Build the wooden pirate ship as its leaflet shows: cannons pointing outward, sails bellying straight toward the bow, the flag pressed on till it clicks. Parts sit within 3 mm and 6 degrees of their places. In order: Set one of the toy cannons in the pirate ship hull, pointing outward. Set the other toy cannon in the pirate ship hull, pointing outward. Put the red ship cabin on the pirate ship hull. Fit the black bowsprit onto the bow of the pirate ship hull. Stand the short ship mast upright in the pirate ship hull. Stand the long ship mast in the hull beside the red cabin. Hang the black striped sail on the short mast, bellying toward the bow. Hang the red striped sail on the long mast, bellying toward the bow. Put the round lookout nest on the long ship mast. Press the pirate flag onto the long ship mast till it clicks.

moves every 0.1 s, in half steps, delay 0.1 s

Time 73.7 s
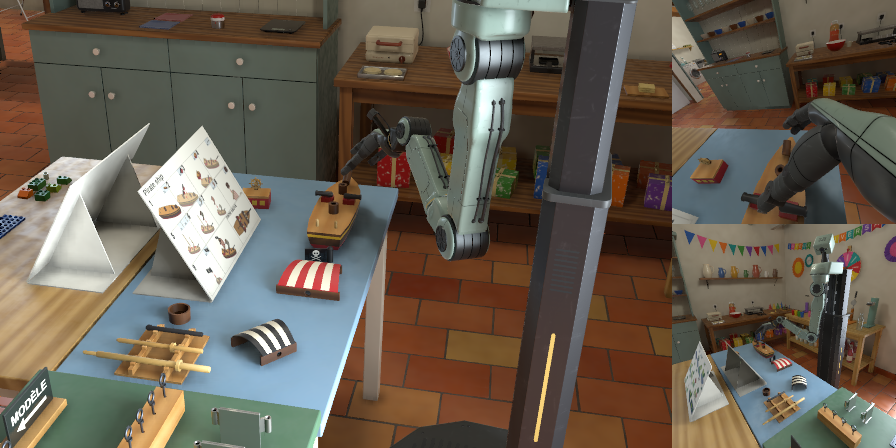C527 R515697743430569517525502597113t519489648i530621650m508621650r487549580e574692625

R447524531495494489500t500510500i501490500m500489500
R428530537495492485500t500510500i500495500m500495500
R410532540497490482500t500510500i500495500m500495500
R397530538498490480500t500505500i500495500m500496500
R389526534498490480500t500501500i500499500m500499500
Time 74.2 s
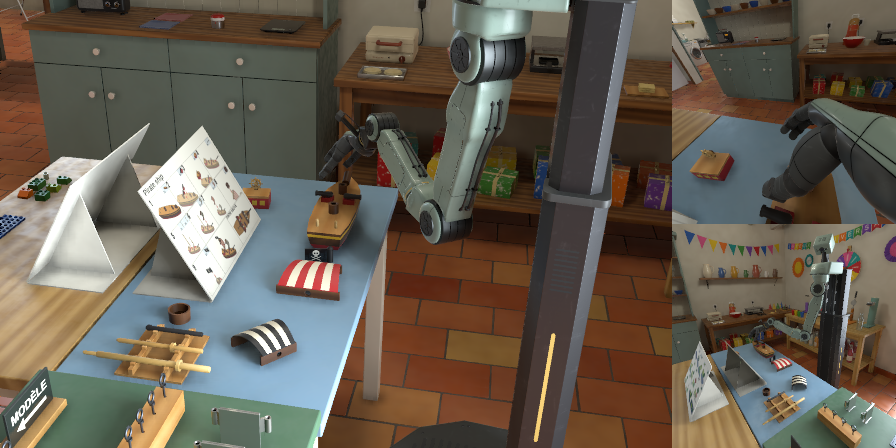C527 R497705752438578509518503598084t519505649i531608650m508608650r487549580e566689640

R384522525498488480500t500504500i500498500m500497500r500500499
R384520517500488479500t500501500m500499500r500499500
R390518509500490481500t500502500r500499500
R402518501502492485500r500500501
R420518498502492487500
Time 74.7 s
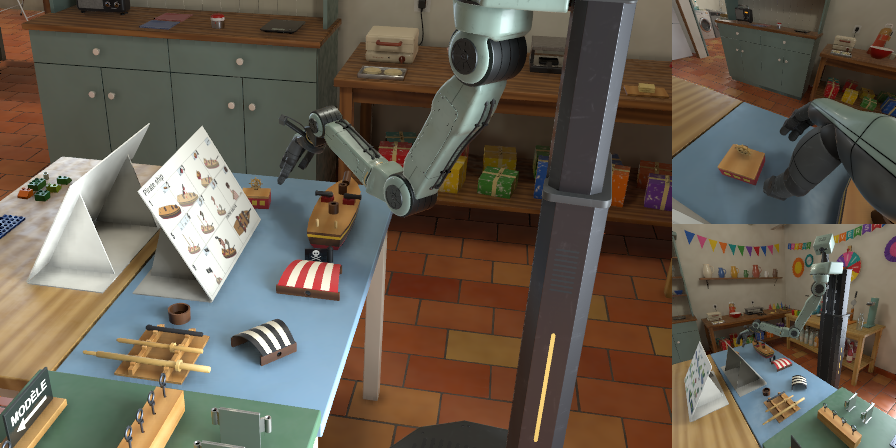C527 R466712757453588502508502600079t519507649i531605650m508606650r487548580e547680657

R440520495503494491500
R459520496503496495500
R478520496
R489512499
R497506499
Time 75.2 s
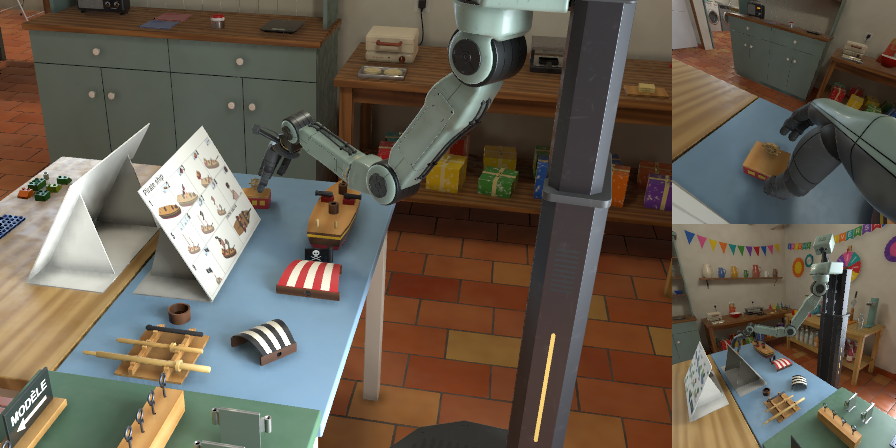C527 R454718756459591501504500600079t519507649i531605650m508606650r487548580e538675661

hold
hold
hold
hold
R496510499
R491520499499500498500
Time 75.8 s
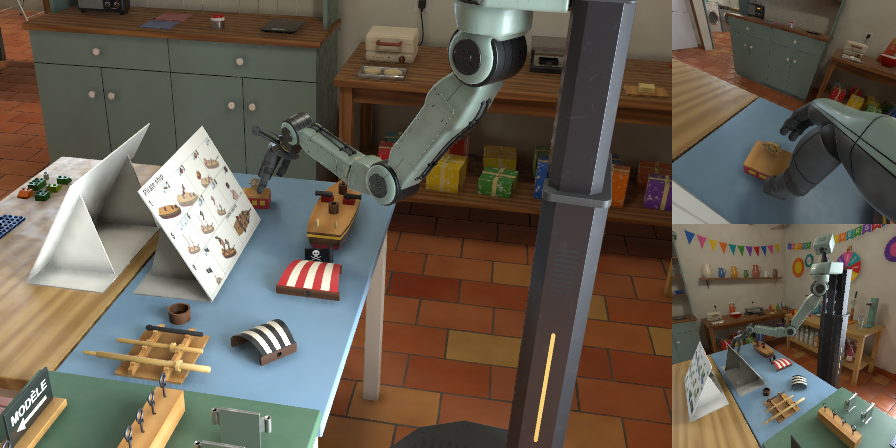C527 R454718756459591502504500600079t519507649i531605650m508606650r487548580e538675661

R489526499
R488526502500502500500
R490524501
R492522500
R492518500
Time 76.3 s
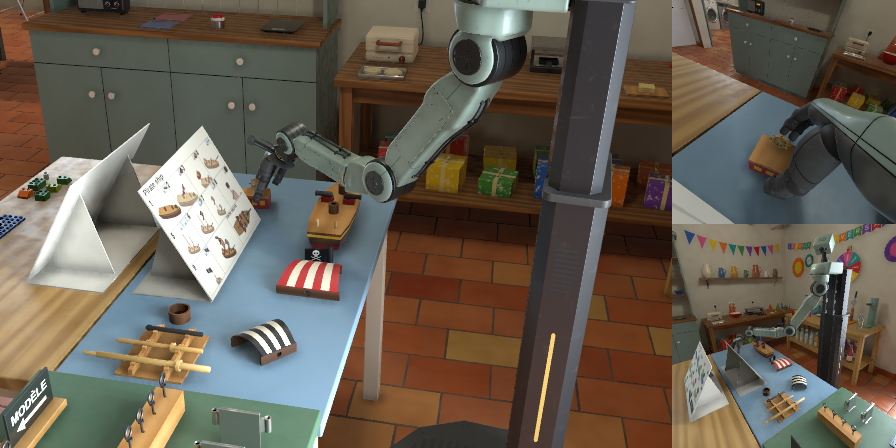C527 R451725756460591501504500600079t519507649i531605650m508606650r487548580e535673662

R494516500
R494512500
R496510499
R498506501
R500504500
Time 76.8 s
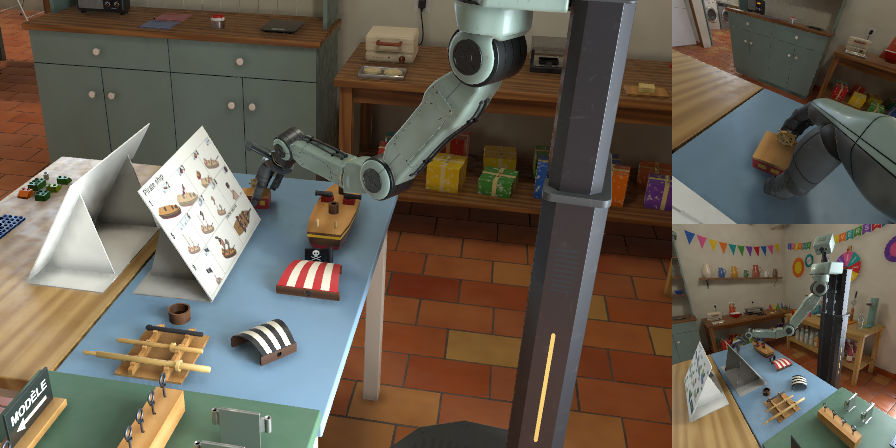C527 R449729756459591502505500600079t519507649i531605650m508606650r487548580e534672662

R500502500
hold
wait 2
Rt500503500i500496500m500497500
Rt500504500i500495500m500495500
Rt500504500i500495500m500495500
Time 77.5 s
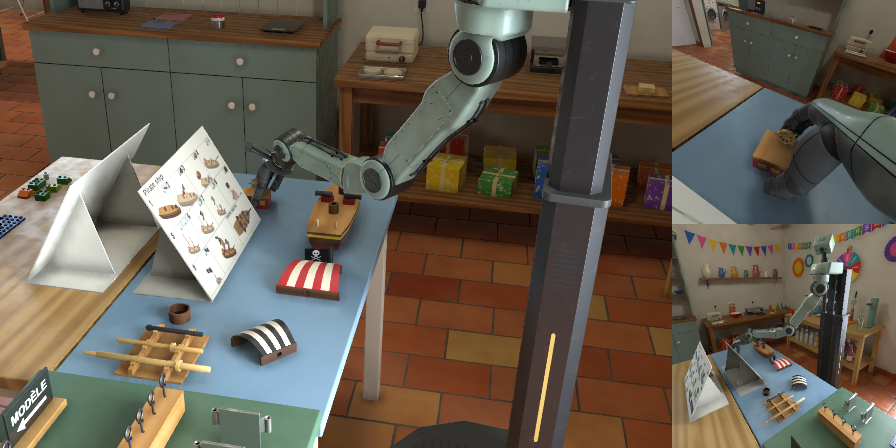C527 R449730756459591502505500600077t519508649i531604650m508605650r487548580e534672662

Rt500504500i500495500m500495500
Rt500504500i500495500m500495500
Rt500504500i500495500m500495500
Rt500504500i500495500m500495500
Rt500504500i500495500m500495500
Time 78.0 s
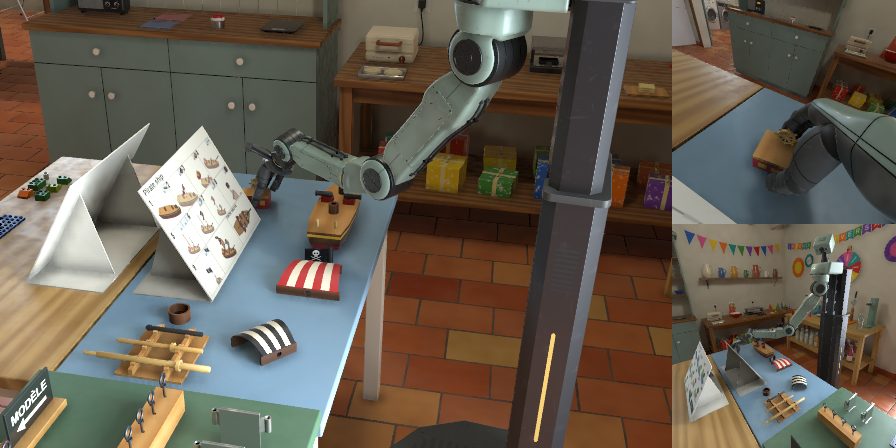C527 R449730756459591502505500600063t520514649i531596650m508597650r487548580e534672662

Rt500504500i500495500m500495500
Rt500504500i500495500m500495500
Rt500499500i500499500m500495500
Rt500504500i500498500m500499500r500500499
Rt501514498i499495499m500496498r500500497
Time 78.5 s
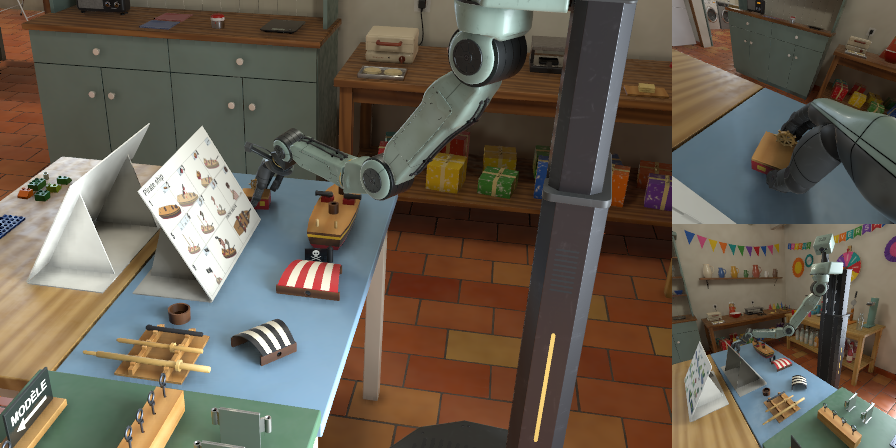C527 R449730756459591502505500600054t520517649i531590650m508590650r487548580e534672662

Rt501523496i499490498m500492497r500500496
Rt502523496i499489498m500490497r500500496
Rt502524496i499487498m500488497r500500496
Rr500500497
Rr500500497
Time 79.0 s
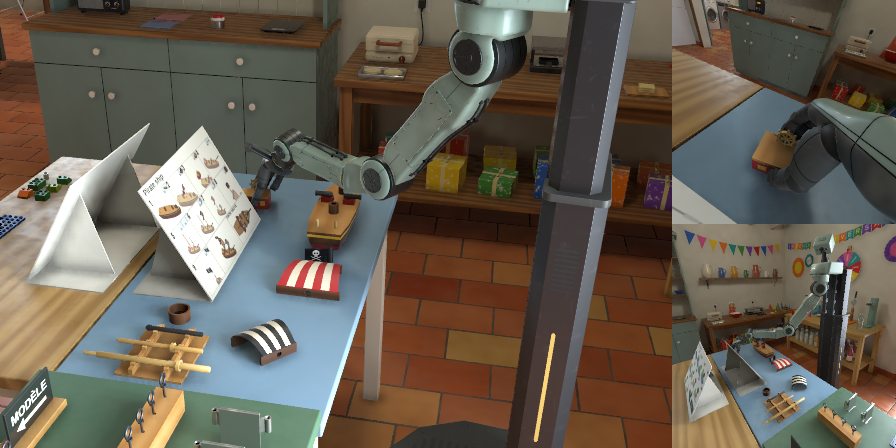C527 R449730756459591502505500600050t519520649i531589650m508590649r487548575e534672662

Rr500501497
R500494500
R500488500r500501497
R500478500
R500464500r500501498
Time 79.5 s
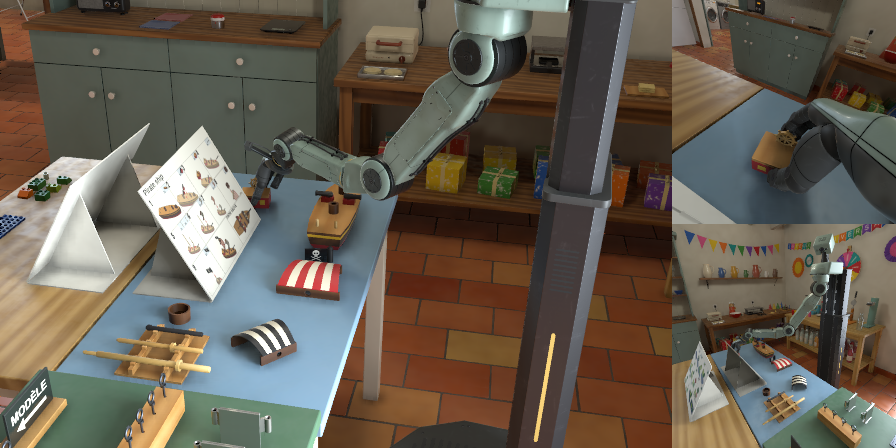C527 R449728756459591502505500600050t519520649i531589650m508590649r487550570e534672662

R503448491
R513438475501500497500r500502499
R528444456501502497500
R541458437
R552470423499502498500
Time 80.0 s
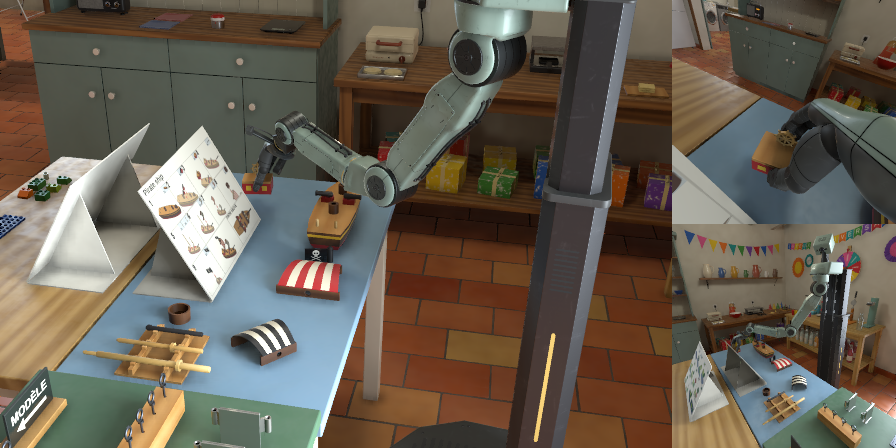C527 R452715751460592503505499600050t519520649i531589650m508590649r487552568e537676658

R560472417499504498500
R565472411
R570474409497504499500
R573474411497504499500
R573474411497504499500
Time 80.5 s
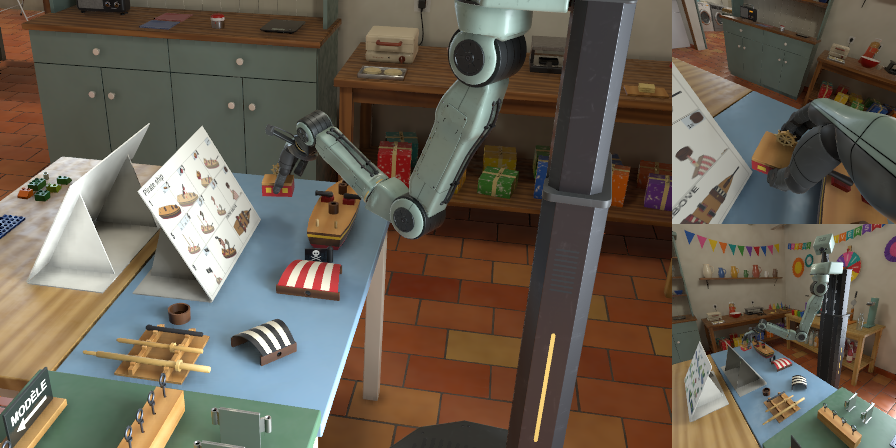C527 R469707728461592505509499600050t519520649i531589650m508590649r487552568e552687640

R573476412498506501500
R574480414496508501500
R573486417496508501500
R567498425496508501500
R556510439496508501500
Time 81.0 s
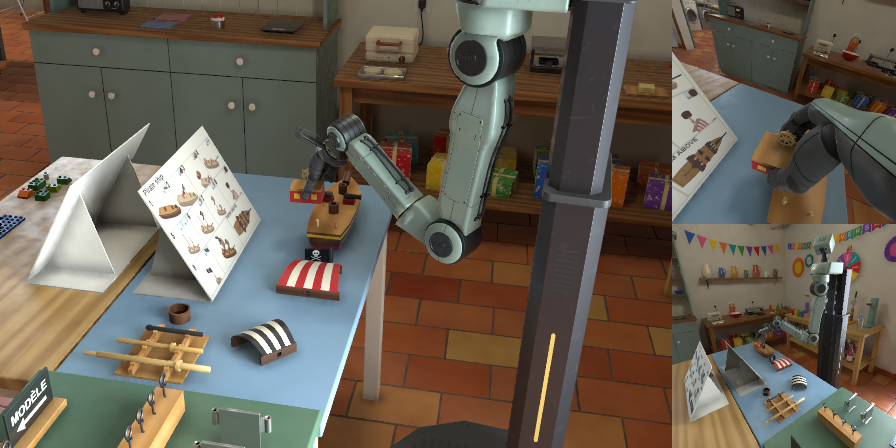C527 R490700704460591507516500599050t519520649i531589650m508590649r487552568e571692623

R543522455498508501500
R527530471
R514528485
R505520496
R502510499
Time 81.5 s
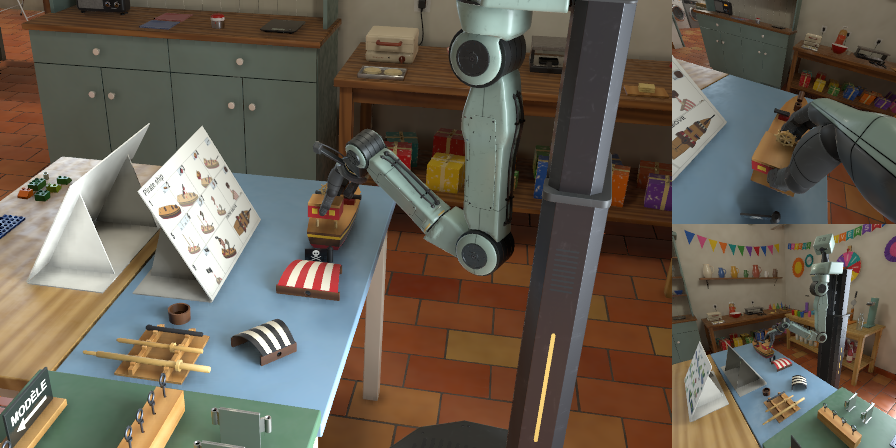C527 R500706694459591508521501598050t519520649i531589650m508590649r487552568e584691613

hold
hold
R500500500500502500500
hold
hold
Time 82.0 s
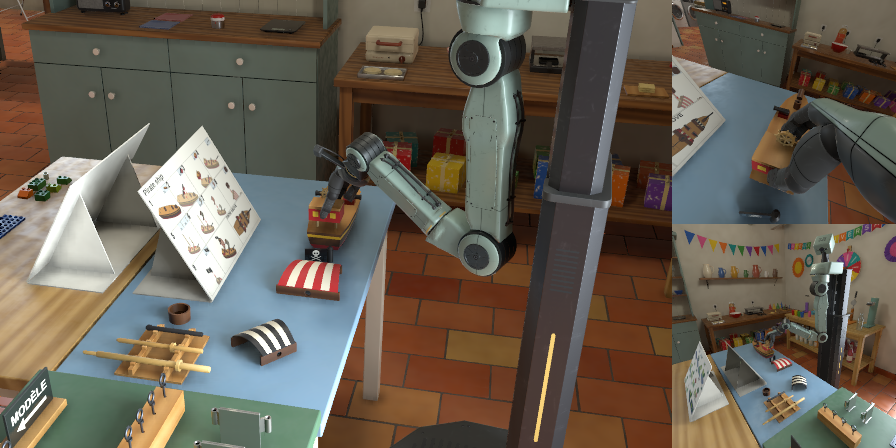C527 R500707693460591508522501598050t519520649i531589650m508590649r487552568e585691612

hold
R500502500
R500506500
R500510500
R502510499
R501510497
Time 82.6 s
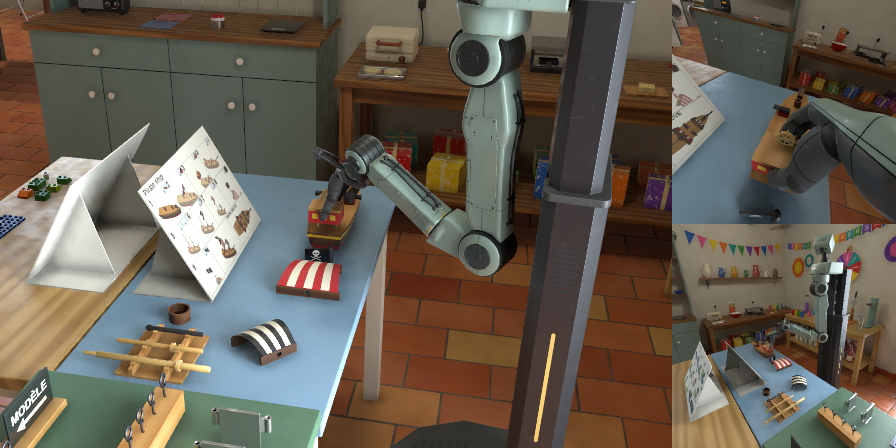C527 R500709694460591508522501598050t519520649i531589650m508590649r487552568e585691612

R499510498
R500512500
R501514497
R501512497
R499510498
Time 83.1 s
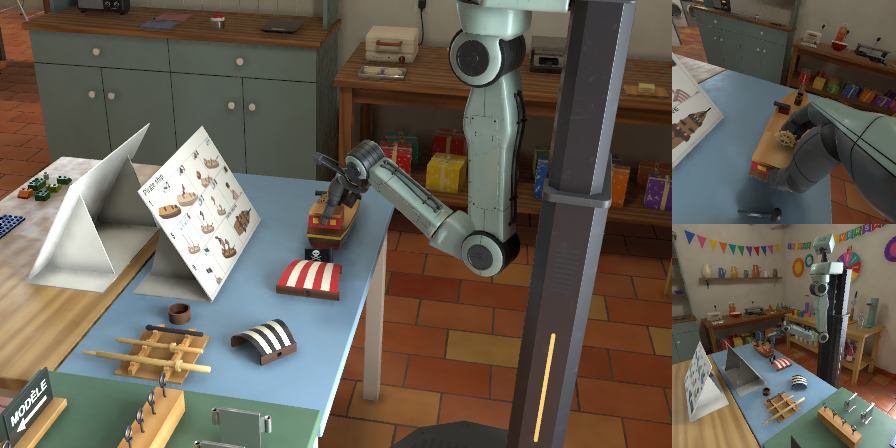C527 R500712694460591508522501598050t519520649i531589650m509590649r487552568e586691611

R499510498
R499510498
R499508498500502500500
R499504498t503524496m499489498
hold
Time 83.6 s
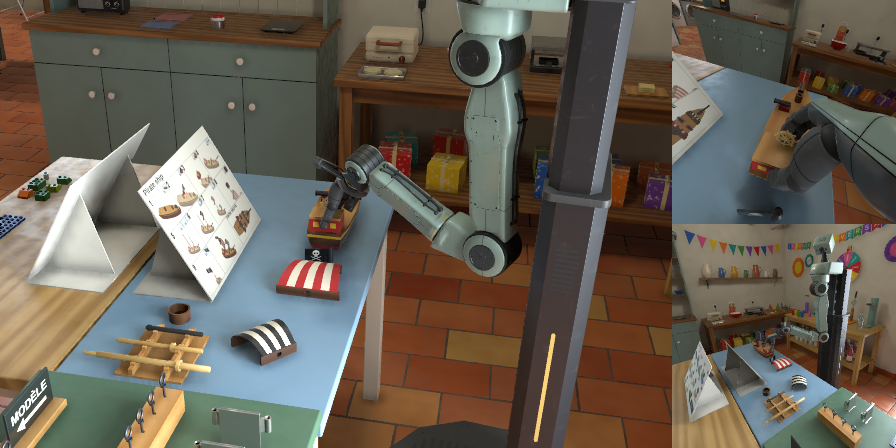C527 R500714694460591509522501597050t519520649i531589650m509590649r487552568e587691610

hold
Rt503521496i499488498
Rt501509499i500495499m500495499
Rt500499500i499500500m501500500
Ri500501500m500501500
hold
Rt500499500i500501500m499501500
Rt500498500i500501500m500501500
Rt500494500i500506500m500505500r500499502
Rt500493500i500509500m500509500r500498506
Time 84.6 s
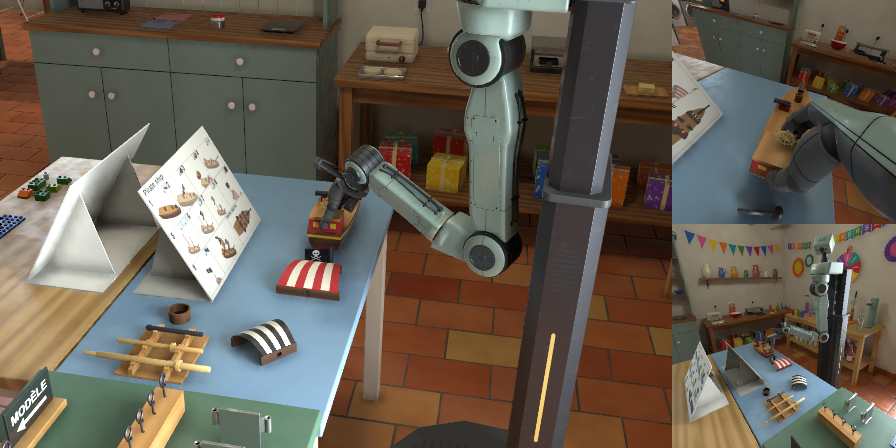C527 R500714693460591509522501597056t519518649i531593650m508594650r487552568e587691611

Rt500491500i500510500m500510500r500497508
Rt501493500i500508500m500508500r500498508
hold
Rr500500503
hold
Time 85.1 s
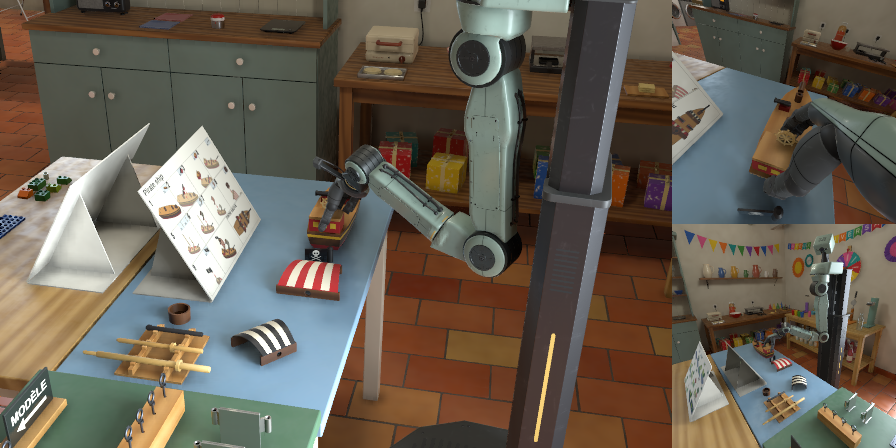C527 R500714693460591509522501597079t520507649i531605650m508606650r487549579e587691611

Rr500500501
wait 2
R504494499t500502500i500499500m500497500
R508484498t500506500i500495500m500494500
R514470498t500509500i500492500m500491500
R511456496t500511500i500490500m500490500
R482448497501502504500t500510500i500490500m500489500
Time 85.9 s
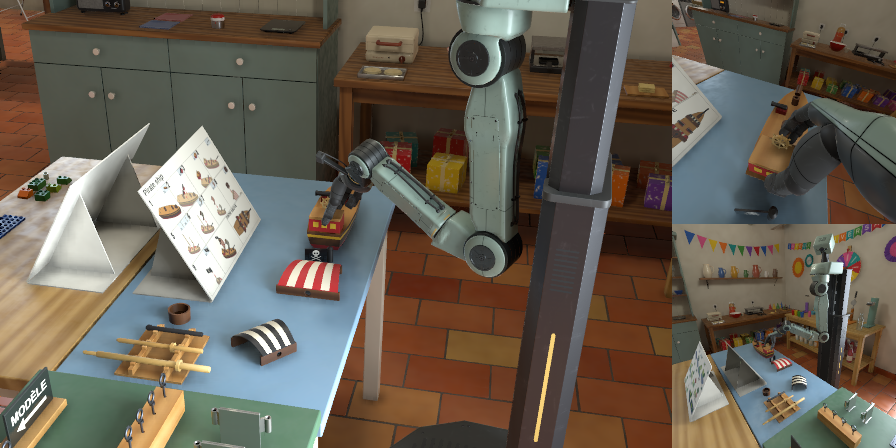C527 R502710693460591509523501597066t520514649i531599650m508598650r487549579e587691610

R445448498502504506500t500510500i500489500m500489500
R411454496502506508500t500509500i500489500m500489500
R390462490501508510500t499509500i500489500m500499500
R385464481502508512500t499510500i500494500
R389462473502506512500t500503500i500494500
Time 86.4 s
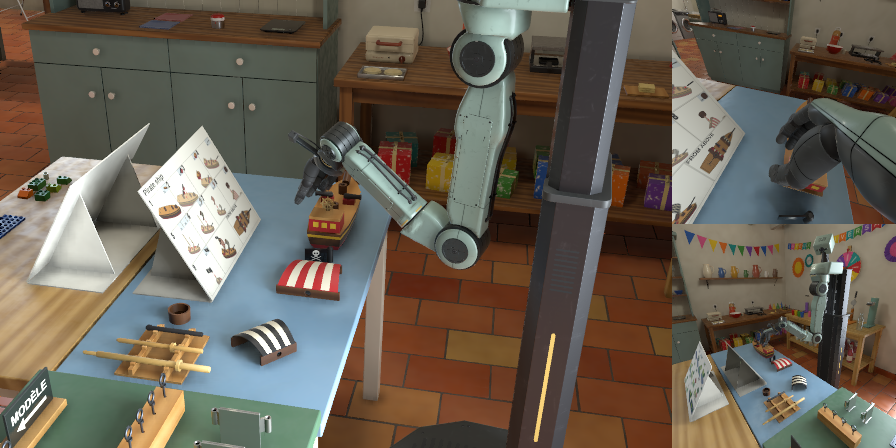C527 R482697691454588513528501596036t519529649i531582650m508586650r487549579e573692620

R395460463500504513500t500504500
R395458457500504513500t500502499i499497499m500496499
R399458450501502510500t501510497i499495498m500492498r500500498
R403458442500500508500t500502500i500500499m500496500r500500501
R407458435500498506500t500499501i500501501m500496501r500500501
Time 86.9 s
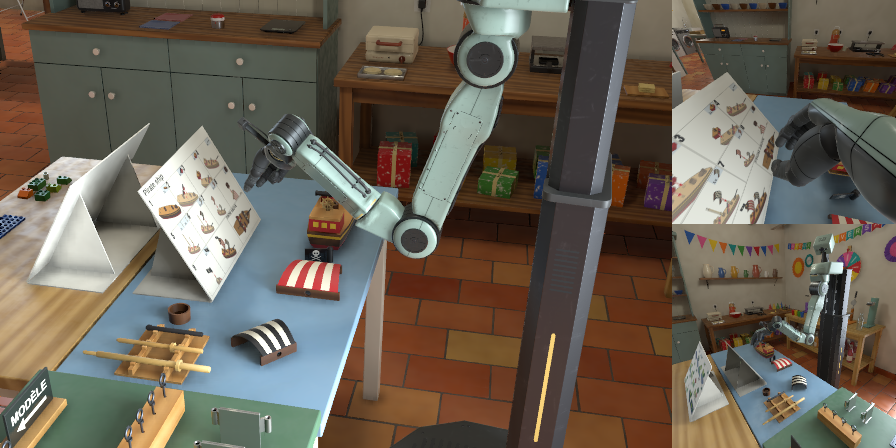C527 R452685679446582517532502595022t520538647i530575649m508583649r487549578e549688625

R409458430499496504500m500496500
R416460423499494503500t500501500i500501500m500499499
R420460418498492501500t500499500m500497500
R425460414499488498500
R429460411499486496500t500499500
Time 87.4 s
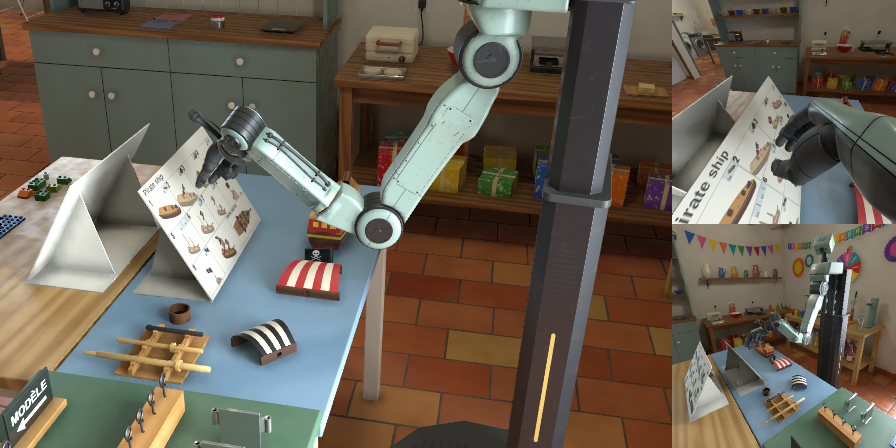C527 R428674658443581514528503596024t520535649i530577649m508579650r487549580e528680620

R435460405500486494500
R440462401500484494500
R445468398499482490500
R449476394498482488500
R456494390495482485500
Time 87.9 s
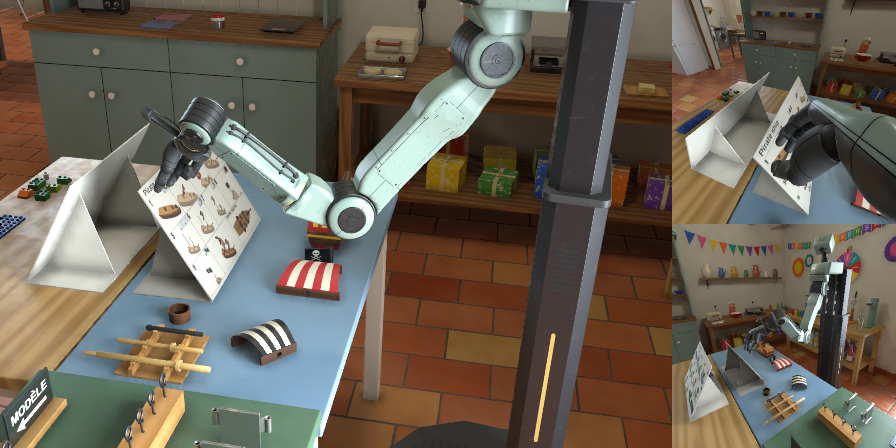C527 R412664630448585507514501599024t520535649i530578649m508578650r487549580e511668609

R465518392492482481500
R476548403489486478500
R491574415484490476500
R505592434482496476500
R514604452482500476500
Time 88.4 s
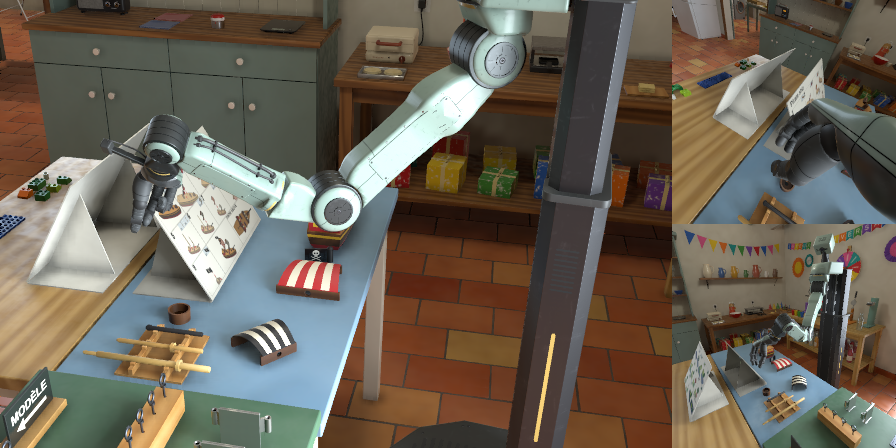C527 R406676602467594493503508600024t520535649i530578649m508577650r487549580e503659598

R525610465482504474500
R534608475482506476500
R538600486485508479500
R537588493488508481500
R534570496489508485500
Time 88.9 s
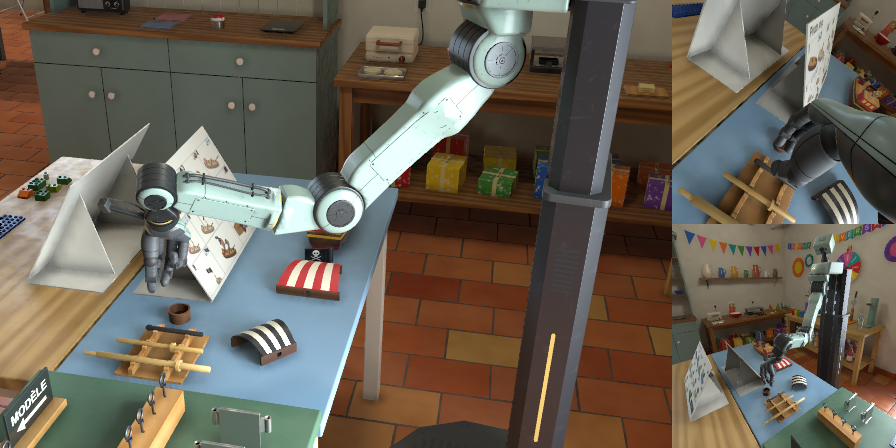C527 R415705594487597480512521597024t520535649i530578649m508577650r487549580e504660598

R529554499490508488500
R521536500493506492500
R515524500496504493500
R506512500
hold
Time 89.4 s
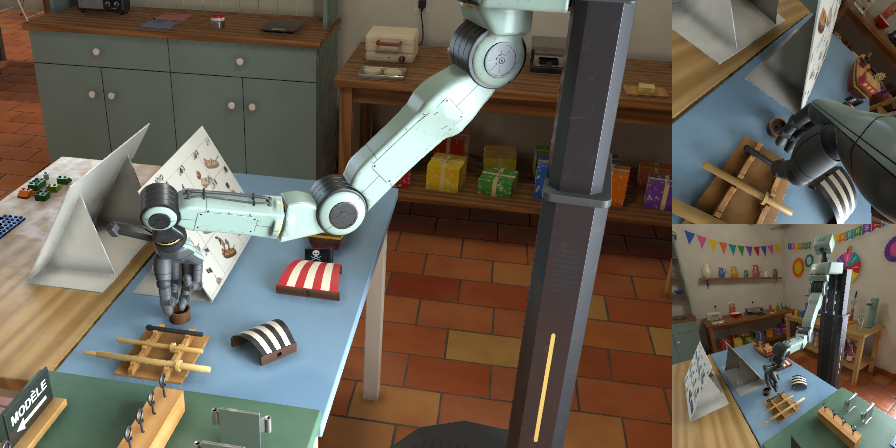C527 R422717593495597474520526595024t520535649i530578649m508577650r487549580e506662600

hold
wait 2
R501510496
R500522494
R500528492
R500528492
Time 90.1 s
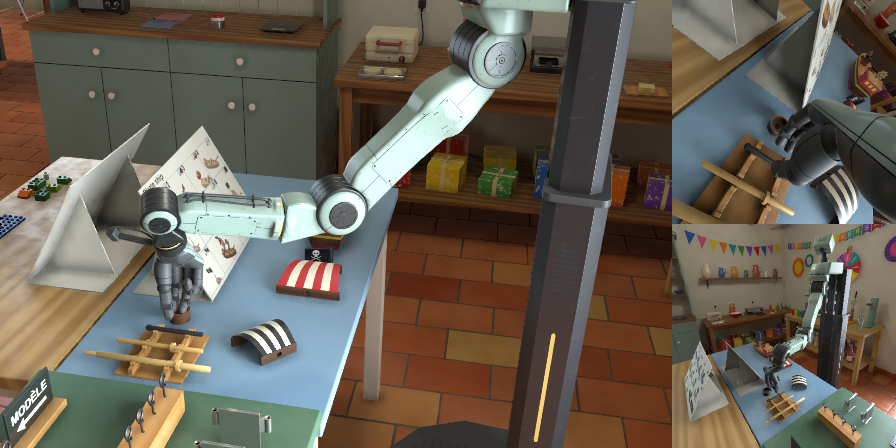C527 R421720593495597474520526595024t520535649i530578649m508577650r487549580e505662600

R500526494500498500500
R501524496
R499520496
R498516494
R499512496
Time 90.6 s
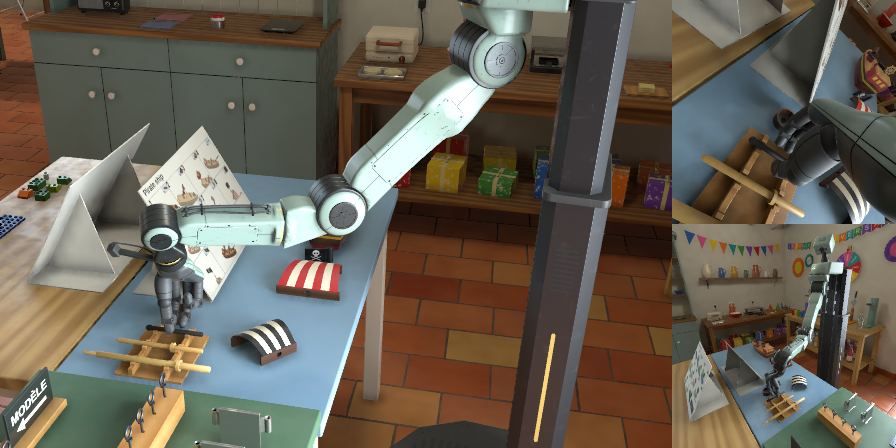C527 R421727591495597475519526595024t520535649i530578649m508577650r487549580e505661599

R499510498
R499506498
R499504498
hold
hold
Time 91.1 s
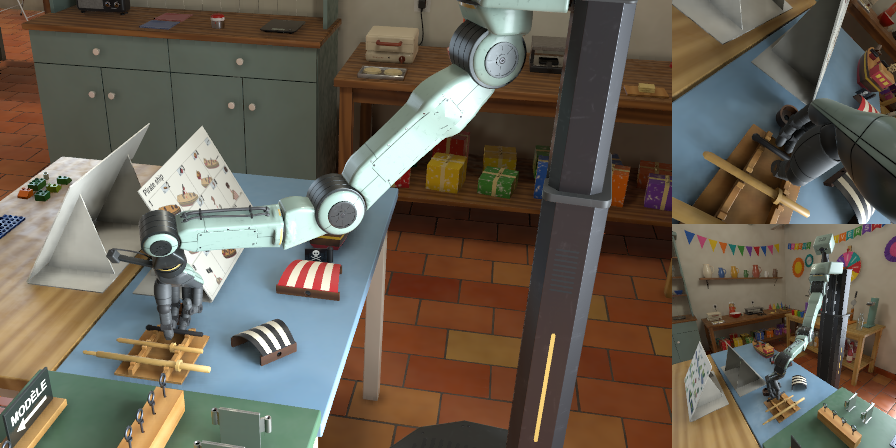C527 R421729590495597475519526595024t520535649i530578649m508577650r487549580e505661598

hold
R500500500
hold
R499500498
hold
R500500500
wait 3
Rt501512500i497494500m497492500
hold
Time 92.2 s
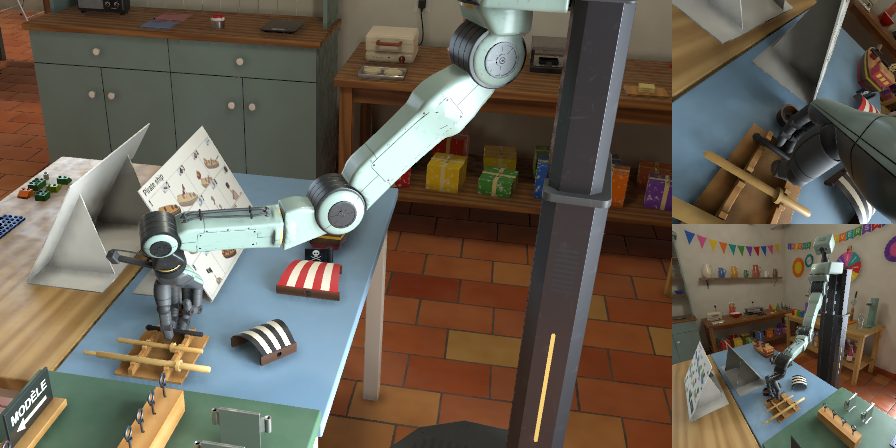C527 R421730590495597474519526595024t520535649i530578649m508577650r487549580e505661598

Ri498493500m498492500
Ri499493500
Rt500503500i499493500m500495499
Rt499506499i499493499m500493498
Rt499509497i500493499m500493497
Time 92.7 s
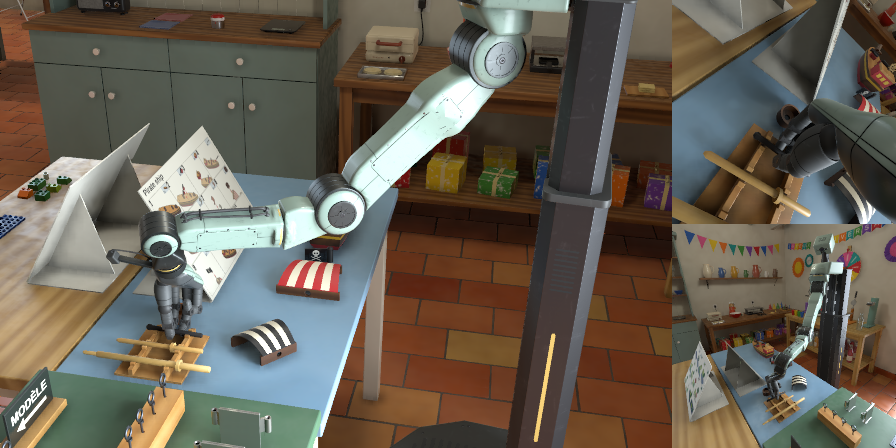C527 R421730590495597474519526595006t520544649i527569650m505569651r487549580e505661598

Rt500512496i500492498m500493496
Rt500513496
Rt500516495i500492497
hold
hold
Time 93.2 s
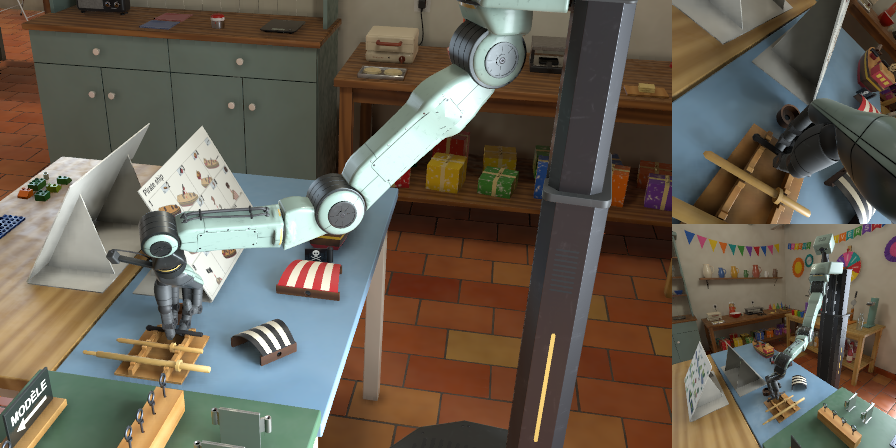C527 R421730590495597475519526595004t519544649i527567651m504567650r487549580e505661598

R500492500
R500482500
R500464500
R497446499
R480426489498498501500
